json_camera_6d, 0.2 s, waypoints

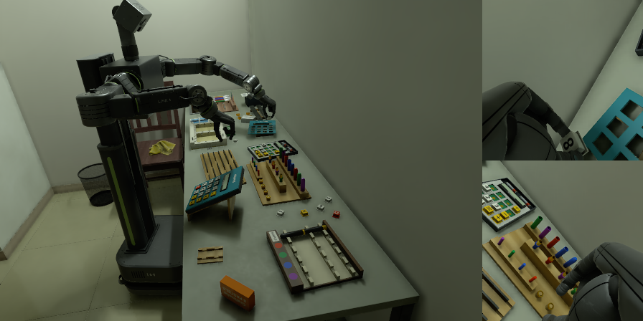R -55 -82 1116, 7 89 45, 93 -22 30, 13, tips 12 21 104, 12 57 106, 6 36 62, -9 34 55, -18 33 50. L 155 -241 1666, 7 87 49, -97 -5 24, 8, tips 13 -24 105, 13 -52 105, 5 -37 56, -8 -35 50, -18 -34 46. Base. Camera 640, -7 -89 -45
{"right": {"position": [-0.055, -0.082, 1.116], "rotation": [-0.361, -0.396, 0.844, 0.930, -0.219, 0.295], "gripper": 0.013, "thumb": [0.012, 0.021, 0.104], "index": [0.012, 0.057, 0.106], "middle": [0.006, 0.036, 0.062], "ring": [-0.009, 0.034, 0.055], "little": [-0.018, 0.033, 0.050]}, "left": {"position": [0.155, -0.241, 1.666], "rotation": [-0.232, 0.491, -0.840, -0.970, -0.055, 0.236], "gripper": 0.008, "thumb": [0.013, -0.024, 0.105], "index": [0.013, -0.052, 0.105], "middle": [0.005, -0.037, 0.056], "ring": [-0.008, -0.035, 0.050], "little": [-0.018, -0.034, 0.046]}, "base": [0.000, 0.000, 0.000]}

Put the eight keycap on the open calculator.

{"right": {"position": [-0.055, -0.082, 1.116], "rotation": [-0.362, -0.397, 0.844, 0.930, -0.219, 0.296], "gripper": 0.013, "thumb": [0.012, 0.021, 0.104], "index": [0.013, 0.058, 0.106], "middle": [0.005, 0.036, 0.062], "ring": [-0.009, 0.034, 0.055], "little": [-0.018, 0.033, 0.050]}, "left": {"position": [0.177, -0.216, 1.616], "rotation": [-0.428, 0.476, -0.768, -0.899, -0.140, 0.414], "gripper": 0.000, "thumb": [0.014, -0.030, 0.103], "index": [0.014, -0.046, 0.104], "middle": [0.005, -0.037, 0.056], "ring": [-0.008, -0.035, 0.049], "little": [-0.018, -0.034, 0.046]}, "base": [0.000, 0.000, 0.000]}
